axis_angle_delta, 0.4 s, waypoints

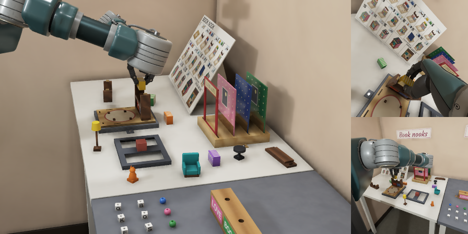R 506 -87 934, 1 0 -100, 91 -42 1, 17, tips 15 29 124, 23 62 125, 6 61 125, -10 43 56, -22 42 51. Base. Camera -440 -1279 1462, 62 67 -40, 74 -68 1

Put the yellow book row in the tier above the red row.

position: 0.1 0.2 -1.6; rotation: 0.06 -0.08 0.99 1.0; gripper: 0.3; thumb: 0.1 1.6 -0.5; index: -0.1 -0.7 -0.2; middle: 0.0 -0.9 -0.4; ring: 0.0 0.0 0.0; little: 0.0 0.0 0.0
base: -0.1 0.0 0.0
